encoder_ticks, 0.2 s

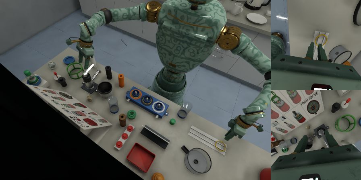R joints 85 59 -59 91 103 -111 -99, 591 -413 248, 37 -10 -92, -32 -95 -3, 60. L joints 9 73 -8 104 90 -80 -51, 458 482 67, 33 -2 -95, 95 -1 33, 14. Torso joints 287. Base. Camera 965 167 898, -49 -28 -82, -54 84 3
3013,2725,1372,3084,3222,786,923,60,2150,2883,1956,3235,3074,1140,1470,14,287,0,0,2048

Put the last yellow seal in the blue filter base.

3013,2725,1372,3084,3222,786,922,60,2152,2882,1954,3237,3072,1138,1472,14,287,0,0,2048
